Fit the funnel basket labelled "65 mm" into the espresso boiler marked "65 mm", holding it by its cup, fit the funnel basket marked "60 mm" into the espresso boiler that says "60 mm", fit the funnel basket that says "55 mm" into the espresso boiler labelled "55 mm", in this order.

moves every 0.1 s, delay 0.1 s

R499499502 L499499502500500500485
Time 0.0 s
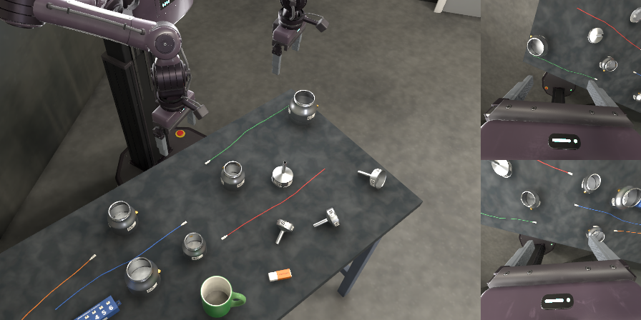C552 R463722441500600500447500415110e392630454 L536715508500600500447500415110e531639581

L500503499499501499500
L500508494497502499500e497498496
L500518486495505497500e500505495
L500528477492508495500
R500499501 L500538468489511493500
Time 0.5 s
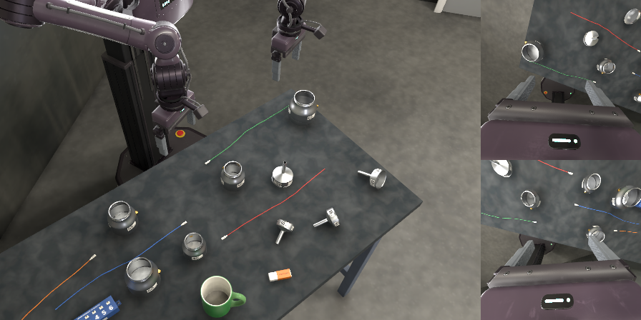C552 R463722441500600500447500415110e392630454 L537721503503600495443498418096e531639581

L501543463487513491500
L500545461487513490500
L500546460487513489500e498526480
L500545460487513488500
L500544460487512488500
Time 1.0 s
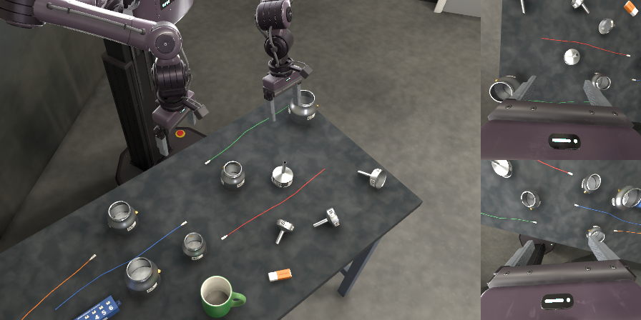C552 R463722441500600500447500415110e393630454 L537746481516594471424493436095e532652573

L500542463488511488500
L501538467490510488500
L501528475492508491500
L500517484494505494500
L500508493496503496500
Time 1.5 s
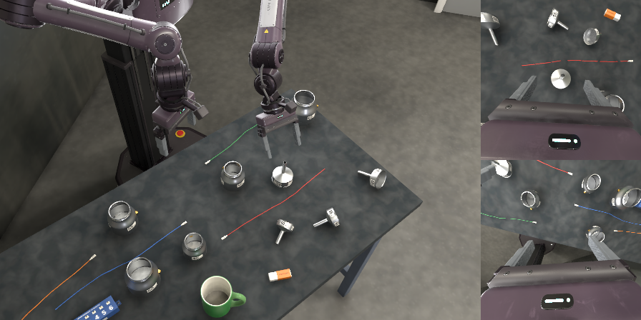C552 R463722441500600500447500415110e393630454 L537766463526584451413499451095e528669562

L500502499
hold
hold
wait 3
L499499503
hold
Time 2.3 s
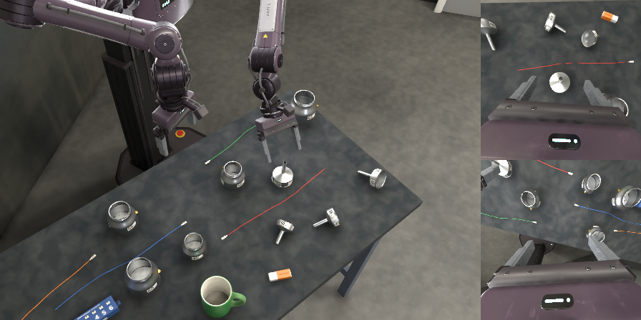C552 R463722441500600500447500415110e393630454 L537767461527582449412500453095e528671561

hold
hold
L500503501
L501509499
L501518498e495522495
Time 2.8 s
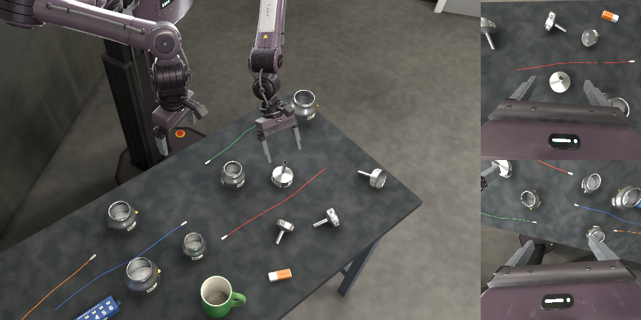C552 R463722441500600500447500415110e393630454 L538768462527582449412500453095e528671562

L501525497501499500500e492529493
L501526498e490526492
L501523498e491524495
L502521498e491524497
L501522499
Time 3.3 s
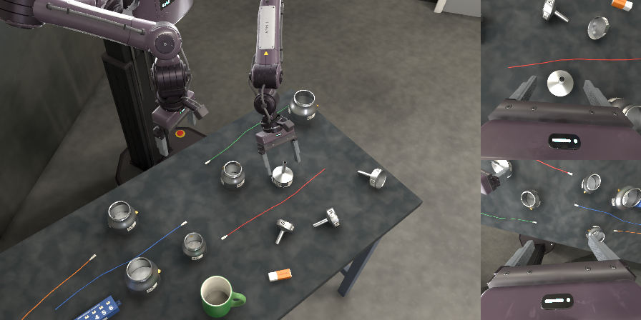C552 R463722441500600500447500415110e392630454 L538782459527582450412500452095e524683559

L501521499
L500518499e489522498
L500512500
L501507502
hold
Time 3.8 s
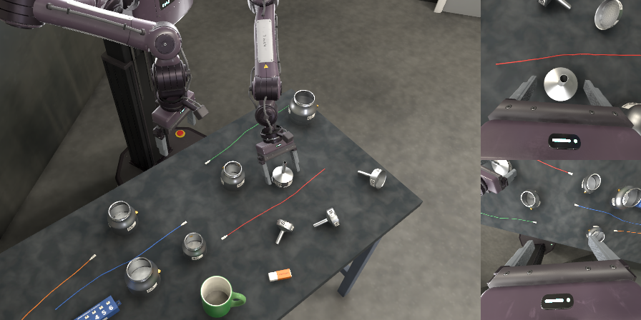C552 R463722441500600500447500415110e393630454 L539792458527582450412500452095e520694558

hold
hold
hold
L500499501500500500460
L500499501500500500460
L499499502500500500460
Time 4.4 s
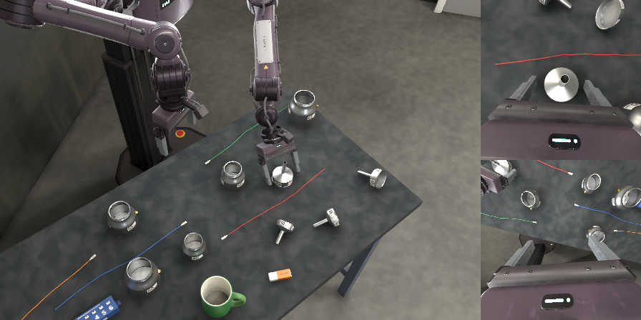C552 R463722441500600500447500415110e393630454 L539792458527582450412500452095e519695558

L499499502499500500460
L500498502499500500460
L500499502500500500490
R500499502500500500485 L499498502500500500490
R502500504501498498500 L499492501500500500490
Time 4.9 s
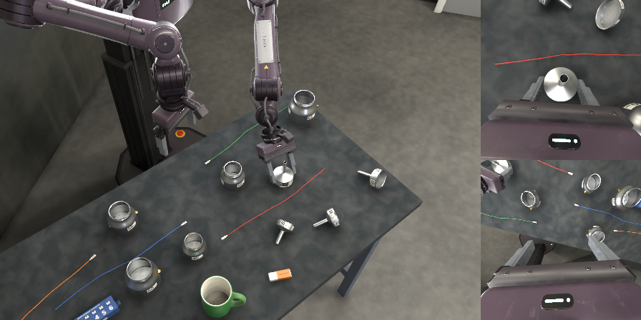C552 R463722441500600500447500415110e393630454 L539792458527582450412500452064e519695558

R505502507503496495500 L500484501
R510504511507493490500 L499472502
R515505515509490486500 L499463503499500501500
R520506519511487482500 L498463505496499503500e517478512
R522507521511485479500 L497468507493498505500
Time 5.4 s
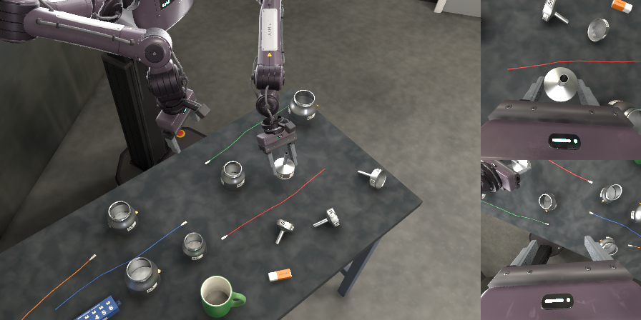C552 R469725446516598513461518410095e387637452 L539779458527582449412498452064e525688561

R523507521511485477500 L496475511489497508500
R523507521510487476500 L495481513485496511500
R520505519508489478500e487542498 L494484514485496512500
R517503517505491481500e492515502 L494485514486497512500
R514503516504492482500e494502503 L495484513486497513500
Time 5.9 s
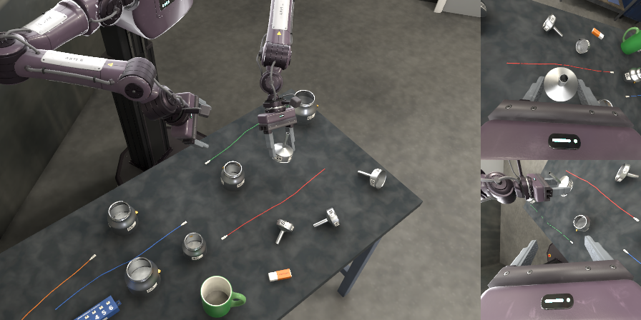C552 R482729456548579538498544410095e375662448 L536767464517572433418472450064e537685578

R515504517505491479500e498503502 L493483516485497515500
R518505519506491475500 L492480518483497518500
R520505519505492473500 L492478519483498520500e505512540
R521504519505492472500 L492477519483499520500e502510538
R520504519504493471500 L492477519484500520500e499513535
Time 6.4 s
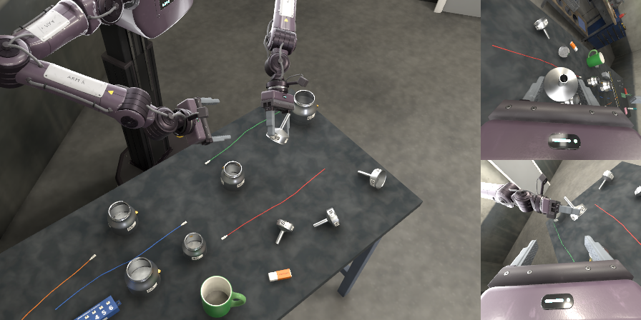C552 R493731466569548554534545417095e374665449 L533757473500552414437434460064e542690600

R519504519504495471500 L492478520484501521500e497513533
R519503519504497471500 L492477521485502522500
R519503519503498471500 L491477521486503523500
R519504518503500471500 L491478521487504523500
R518504517503501471500 L492479520488505521500
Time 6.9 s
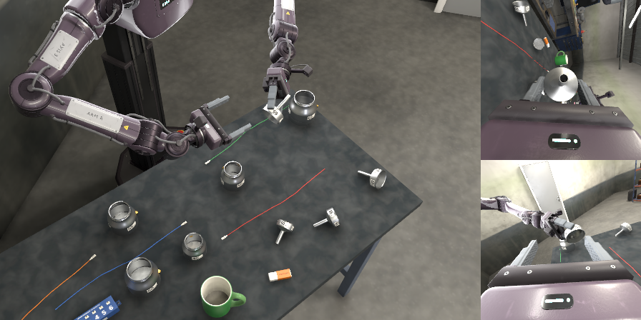C552 R504733475578502562560523423095e378691449 L528744484482522404471406483064e540696619

R516503516503502474500 L494482518490505518500
R514502514503503478500 L495485515492505515500e496506509
R509501510502503485500 L496489511494503511500e498503504
R505501506501502491500 L497493506496502506500e498504501
L497497503
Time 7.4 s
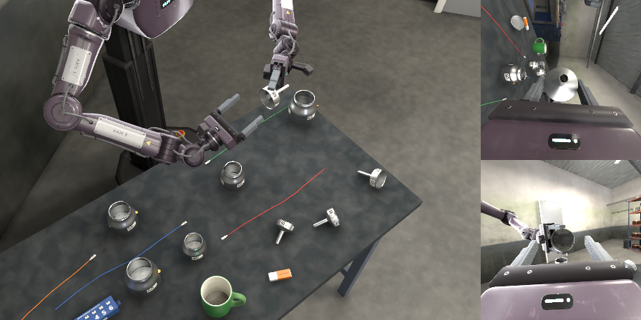C552 R512735482574467558562501422095e387716457 L526736491472501404499400499064e538700627

R499499501500500499500
L500499501500500500500
L500499501
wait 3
R499498502
hold
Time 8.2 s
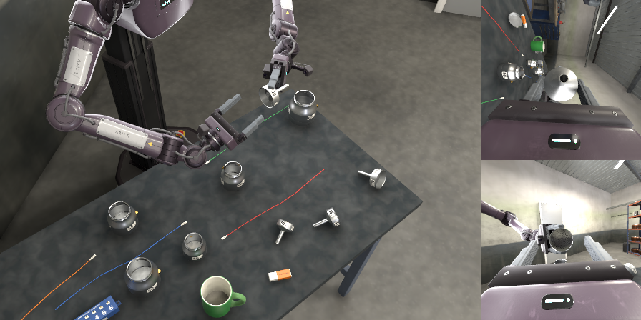C552 R512735482574466558562500421095e389717458 L526736492471500404500400500064e537700627

hold
hold
R501499502
R504499504
R508500508
R511500511
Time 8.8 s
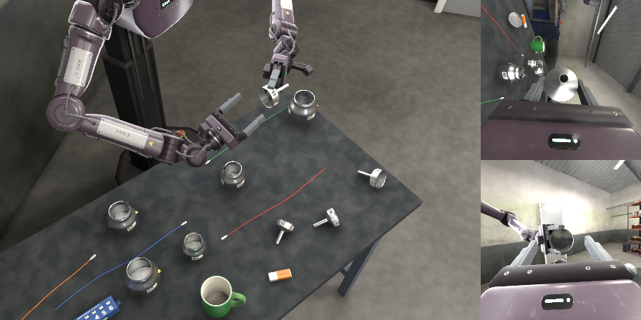C552 R513735483574466558562500421095e389717458 L526736492471500404500400500064e537700627

R515500514
R517499515499499500500
R515499514
R512500511
R508500508
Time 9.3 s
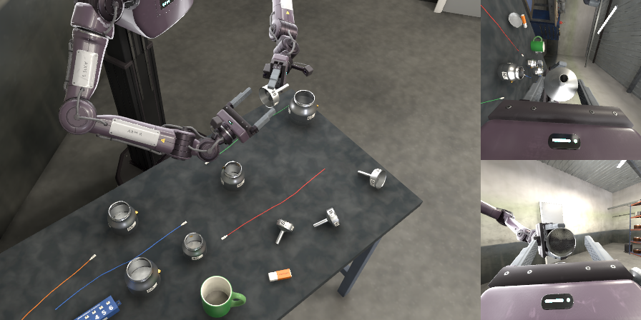C552 R521735490573466559563500422095e396721459 L526736492471500404500400500064e537700627

R505499505
R502499503
hold
hold
R498499501500500500460
R499499501500500500460
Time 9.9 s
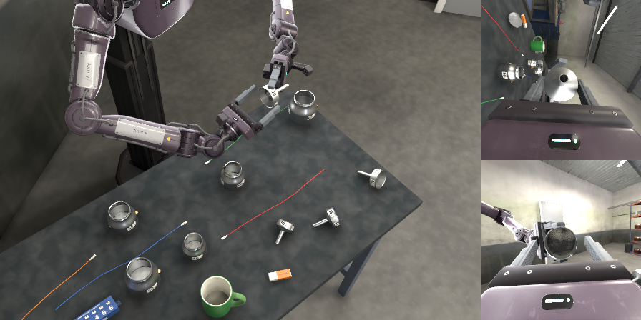C552 R524735492573466559563500422095e398722460 L526736492471500404500400500064e537700627

R499499500500500500460
R499499500500500500460
R499500501499500500460
R499500501499500500460
R499499501500500500490 L499499501500500501531
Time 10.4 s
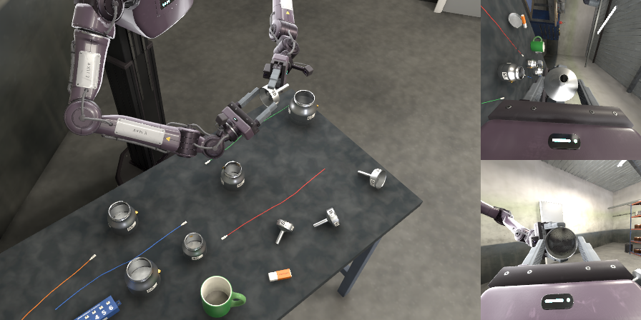C552 R524735492573466559563499422066e398722459 L526736492471500404499400501064e537700627

R499499501500500500490
R499499501500500500490 L499499501500500500500
hold
hold
hold
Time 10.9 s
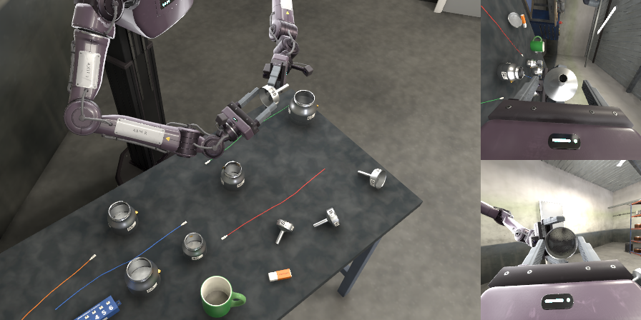C552 R524735492573466559563500422066e398722459 L526736492471500404500400501095e537700627

R498499499 L501499502
R488499492 L508499508
R479499485499500500500 L517500516
R486498491496500503500 L523500525502499499500
R499496503493500507500 L525501532505498499500
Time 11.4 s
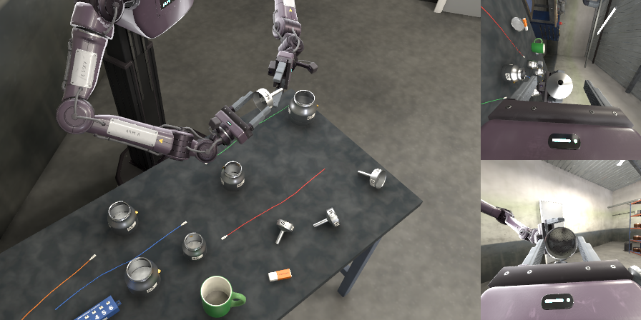C552 R518735487574468559563500422066e394720458 L531736496471500404500400500095e537699630

R514495515489499512500 L520501537509497497500e497477528
R523496523485499516500 L514503541514496496500e494470533
R527498527482499518500 L512504548518494495500e487469539
R527500528481498520500 L512504555520493493500e480468543
R526501528481498521500 L512504558522493493500
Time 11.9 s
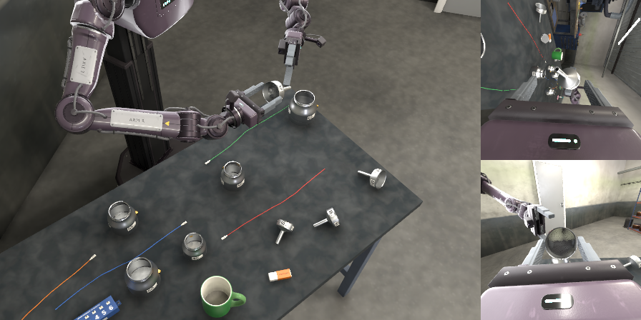C552 R529734497576505564564497424066e398711451 L541738519481526405494403475095e533686648

R526502527480498521500 L513504558523493494500
R526504526480498520500 L513504559523492493500
R526506525481498520500 L514504559522492493500
R525508525481498521500 L514504560522493493500
R525508525481497521500 L513503560523493494500
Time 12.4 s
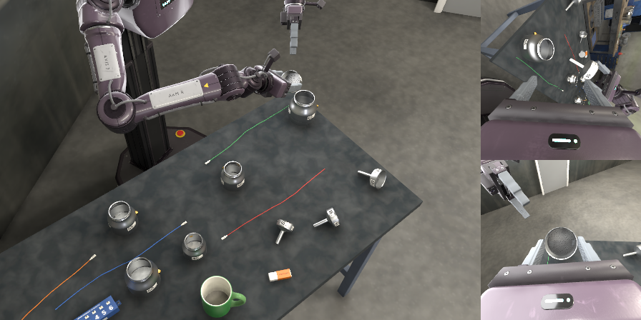C552 R544737512562555556569496428066e426706449 L549740552500564423489424436095e516674669

R524510524481497520500 L513502561523492494500
R522511523481498520500 L513502561523492493500
R519510521483498519500 L513502561523493493500
R516509518485498516500 L513500560523493493500
R511507513489498511500e536471544 L511500554521493494500
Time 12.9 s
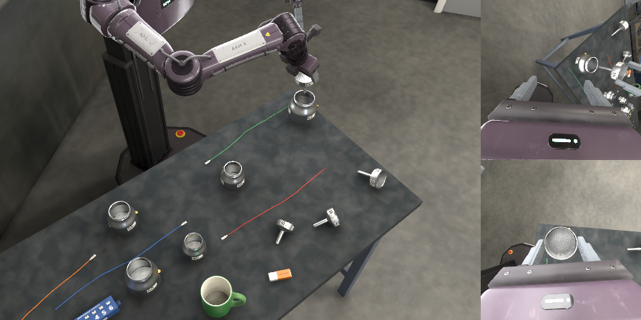C552 R558743525531589533574499432066e467690467 L557742586519589458493458409095e503671677

R506504507494499506500e522478530 L509499546517494495500e498502501
R501501501497500502500 L506499531512496496500
L503499518508497498500
L501499508505499499500
R499499500501500500500 L500499502
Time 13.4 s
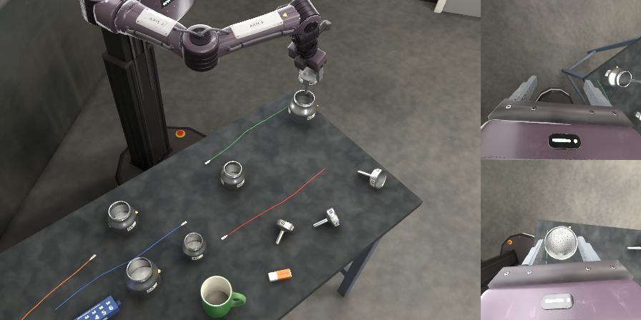C552 R560745527523594525575499433066e477681480 L561742605528594482499481402095e500672678

R499499501
hold
hold
hold
R497499498 L497499498
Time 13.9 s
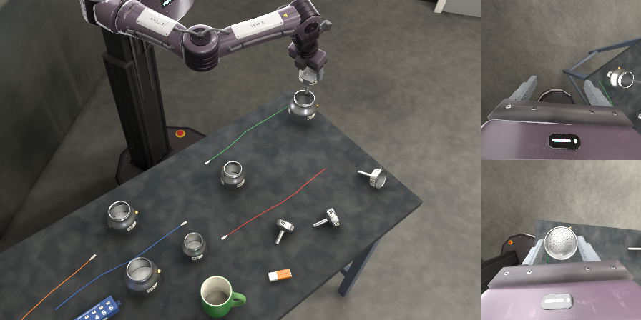C552 R561745528523594526575500433066e477681480 L561742606528594483499482402095e500671678

R497499498 L497499497
hold
hold
R497505500
R497512500
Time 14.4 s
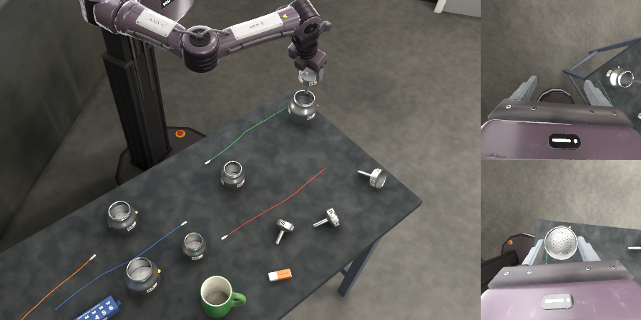C552 R560745527523594526575500433066e477681479 L561742605528594483499482402095e501671678

R498521500
R498528500
R498530500
R498528500
R498523500
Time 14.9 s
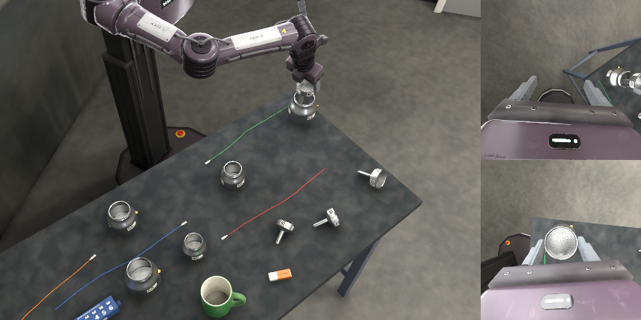C552 R560759527523594526575500433066e476687480 L561742605528594483499482402095e501671678

R498517500
R497513500
R498509499
R498508500
R498507500
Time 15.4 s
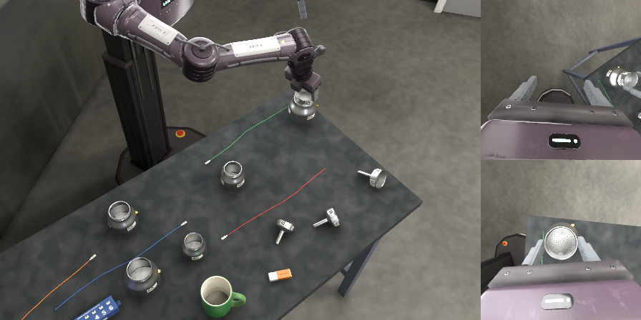C552 R560768527523594526575500433066e476692482 L561742605528594483499482402095e501671678

R498504500
R498502500
hold
hold
R498499500500500500529
hold
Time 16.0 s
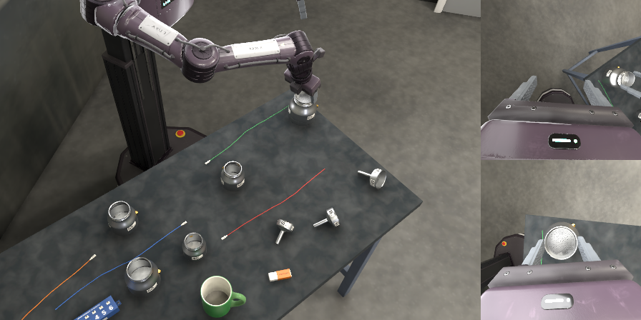C552 R560770527523594526575500433066e475693482 L561742605528594483499482402095e501671678

hold
hold
hold
hold
R498498499
R498493499
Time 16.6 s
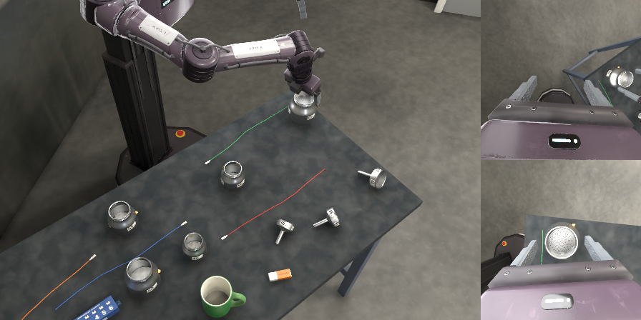C552 R560770527523594526575500433095e476693482 L561742605528594483499482402095e501671678

R497485498
R496471497
R495459497
R495454496
R495456496e502474494
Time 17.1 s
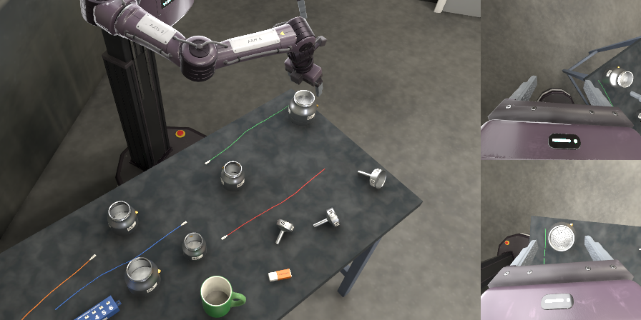C552 R559756526523594526575500433095e475688479 L561742605528594483499482402095e501671678

R496467497e501473495
R496480499e501479498
R497491499
hold
hold
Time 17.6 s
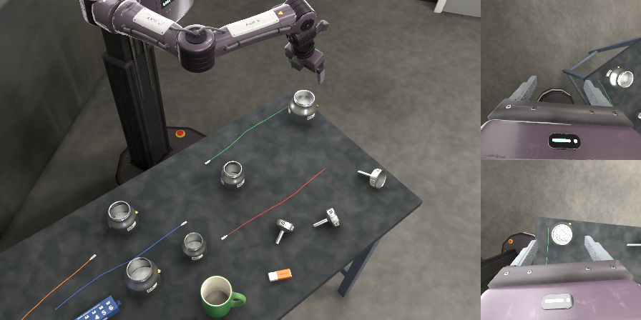C552 R558743525523594526574500433095e475678475 L561742605528594483499482402095e501672678

hold
R498499500
B500501496
B500502490
B501503482
B501505475
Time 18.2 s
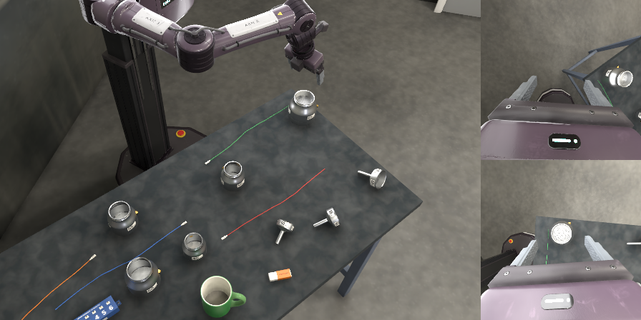C552 R557743524523594525574500432095e474678475 L562742603528594482497482402095e502672677

B501507467
B501508461
B502509455
B502510448
B502511443
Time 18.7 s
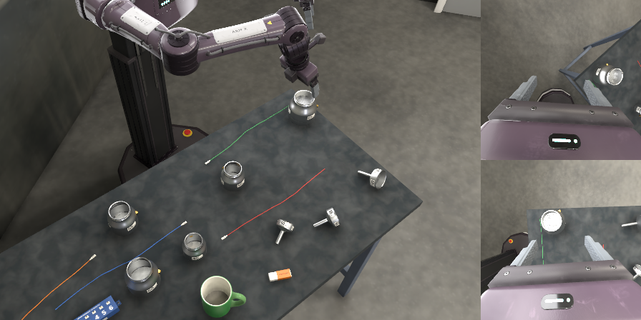C552 R553743509526594522564500423095e464678472 L568742588525594479484482403095e519672669

B503512438
B503513433
B503514429
B503514426
B503515423
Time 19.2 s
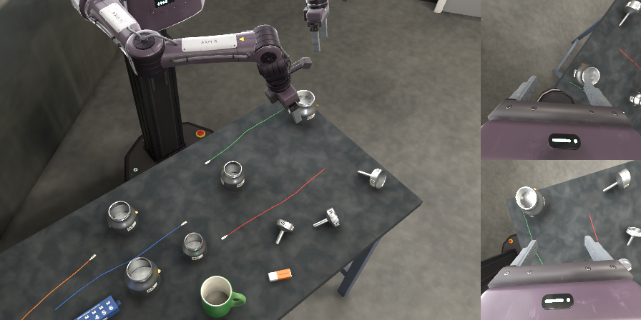C552 R539743485531594515543500410095e443678471 L573742557519594473461482410095e545672648

B503515421
B504516419
B504516419
B504516418
B503516419
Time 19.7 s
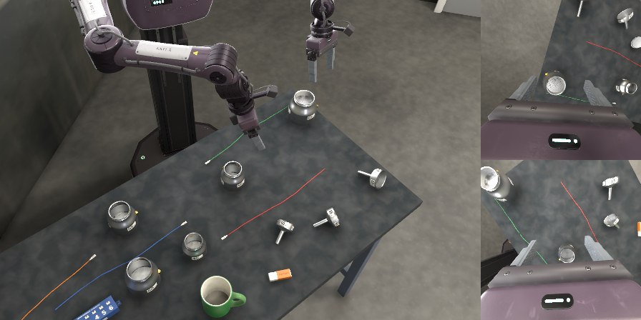C552 R514743460534594505514500401095e419678476 L568742519510594469435482426095e569672613

B503516420
B503515422
B503514424
B503514427
B503514432
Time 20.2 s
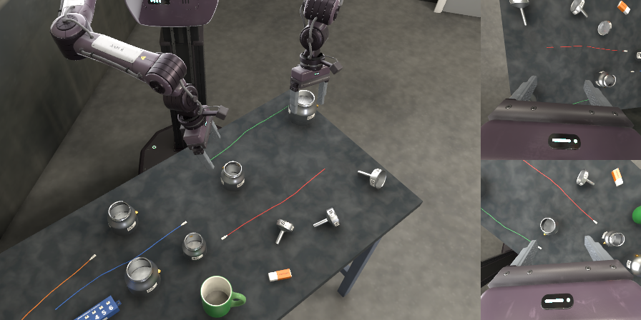C552 R483743444534594494483500401095e397678488 L552742484500594467416482449095e582672574

B503513436
B503511440
B502510446
B501510452
B501508458
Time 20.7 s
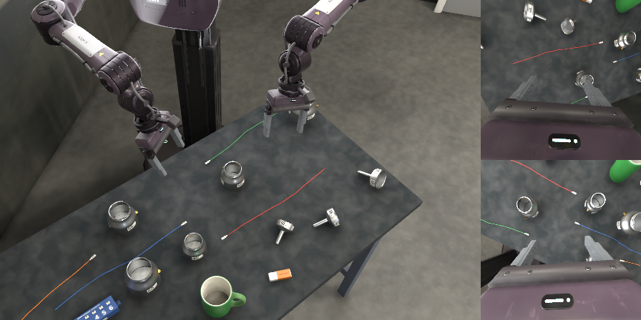C552 R456743439532594486460500408095e383678502 L532742460492594468406482471095e583672540

B502507465
B501506472
B501504479
B501502486
B500501493
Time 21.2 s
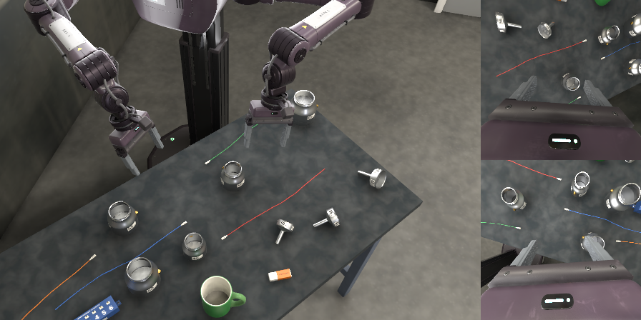C552 R441743439530594482449500414095e377678511 L520742450488594469403482483095e580672523

hold
hold
hold
hold
L499499501
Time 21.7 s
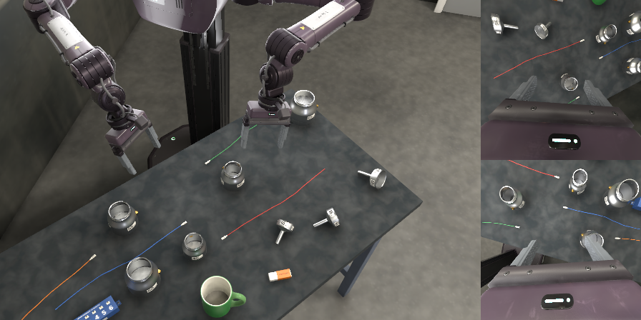C552 R440743439529594482447500415095e376678512 L519742450488594469403482484095e580672522

hold
hold
hold
hold
R495499505 L505500501501499500495
R489499510499500501500e489495503 L512502501501498500500
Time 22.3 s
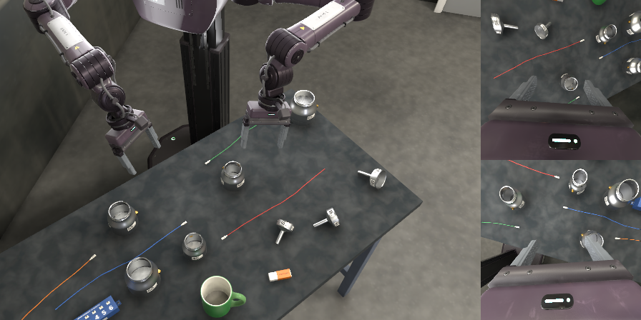C552 R440743439529594482448500415095e376678512 L519742450488594469403482484095e580672522

R480499517499501502500e478491509 L523504502502496500500
R471498524499501503500e470485514 L534505502504494501500
R462499531499501504500e463480520 L543507501505492501500
R457499535499501504500e460486526 L550510501506490500500
R456499537499501504500e463494529 L553511501506490500500
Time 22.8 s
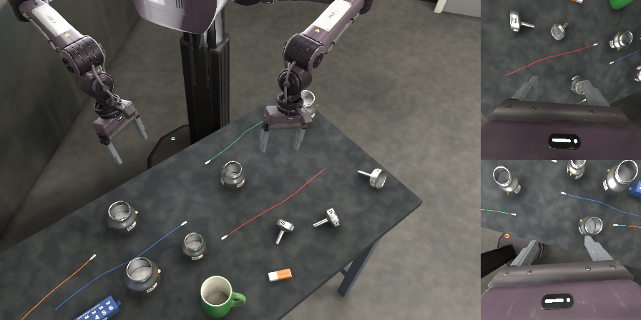C552 R427743449524595480446496416095e361671519 L534745449489596474405483474090e582671529

R456499536499501505500 L553511500506490500500e500498503
R456499535499501505500 L553511500506490500500e500502499
R455500536499502505500 L553512501506490499500e500502496
R455498536499502505500 L553511500505490499500e500499493
R455499537499501505500 L553512501505490499500
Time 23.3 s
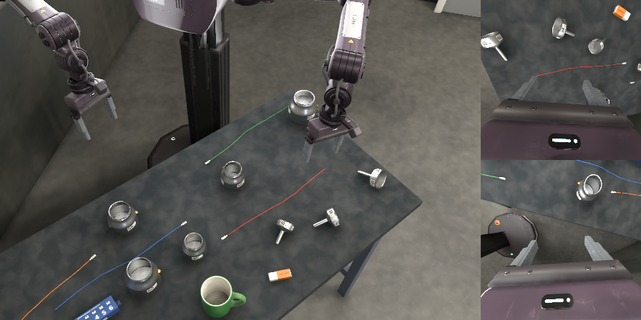C552 R402743468515596476445489417095e341670538 L564752449493599484412487454090e582670532

R456499536499501505500e479497542 L553512501505490498500
R456499535499501505500e482497544 L552513501506490498500
R455499535499501505500e485500547 L552513499506490498500
R455499536499501505500e488500551 L552513499505490498500
R455499536499501505500 L546511501504491498500
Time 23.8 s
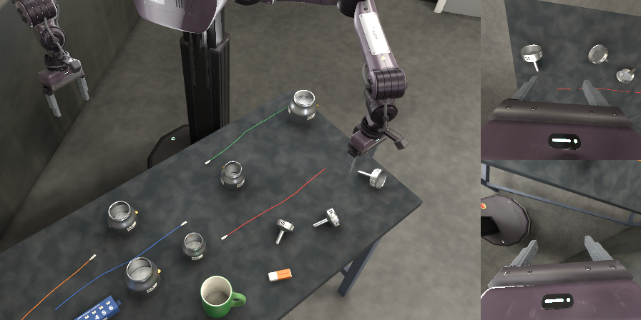C552 R378742488506596474444481419095e330669564 L594759449497600494423494437090e580671522

R456499536499502505500 L538509502503493498500
R455499537499502505500 L526506501502495498500
R455499536498501504500 L515504500502497499500
R455499536498501504500 L506501501501498499500
R457499535499502505500 L501499501
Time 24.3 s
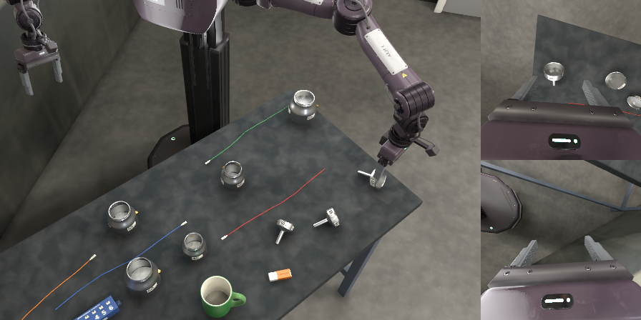C552 R353742507496596471444474421095e329672596 L612764448499600500431500428090e575674508

R461499532499502505500
R467499527499501504500
R477500519 L499500500
R486500511500501502500
R493500505
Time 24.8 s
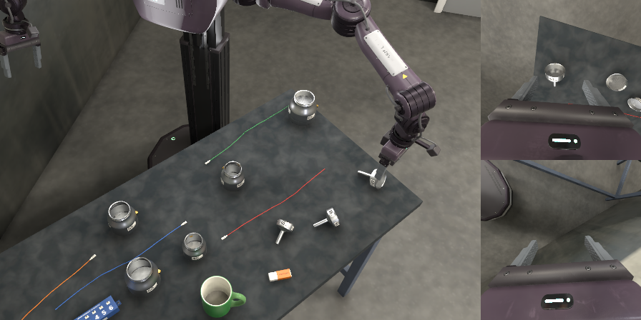C552 R334742523489594469445468423095e336673617 L613764449500600500431500427090e575674508

hold
hold
hold
hold
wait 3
L505500508
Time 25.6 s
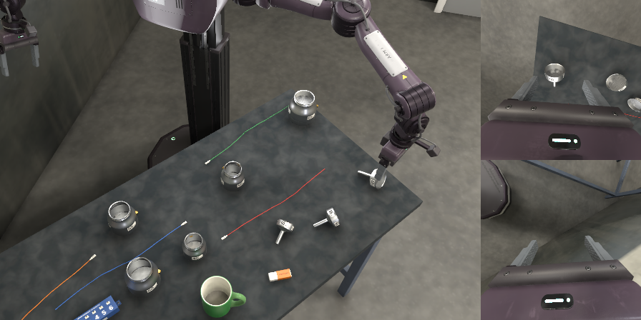C552 R333742524487594469445468423095e337673618 L613765448500600500431500427090e575674508

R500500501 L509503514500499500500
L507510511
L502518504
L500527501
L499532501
